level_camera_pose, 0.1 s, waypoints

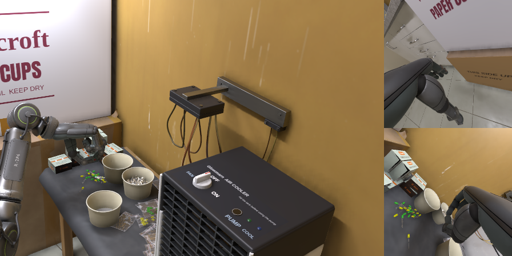R -222 699 1081, 49 87 -11, 74 -35 57, 0, tips 21 46 128, 22 63 129, 8 53 77, -12 50 69, -26 49 62. L -1049 623 1097, 0 100 0, -13 0 -99, 114, tips 18 13 147, 25 -124 148, 5 -125 149, -15 -125 145, -33 -123 122. Camera 807, 4 46 89, 100 -9 0
R445675520549587489574465557000t500500500i500500500m500500500r500500500l500500500 L238656524500600500487500401114t500500500i500500500m500500500r500500500l500500500

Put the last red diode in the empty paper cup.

R446677511553583482569471567000t500504498i500496498r500499500l501500500
